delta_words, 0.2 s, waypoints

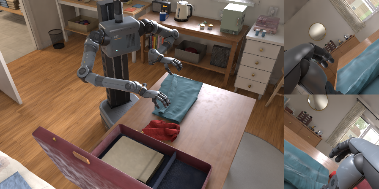R 115 986 1146, 55 76 -35, 64 -65 -40, 73, tips 17 2 124, 28 91 125, 6 91 125, -17 91 121. L 233 982 1533, 55 75 -36, -63 66 41, 73, tips 17 -2 123, 28 -91 125, 6 -92 124, -17 -92 121. Base. Camera 1054, -1 62 79, 100 2 0

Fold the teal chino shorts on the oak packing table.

R right 4 up 16 away 10 tipaway 4 cw 2 tipleft 6 open 23t500486497i501511499m500515499r499513500 L right 2 up 16 near 15 tipaway 4 tipleft 6 open 23t500514498i501489499m500485500r499487500 B500500500
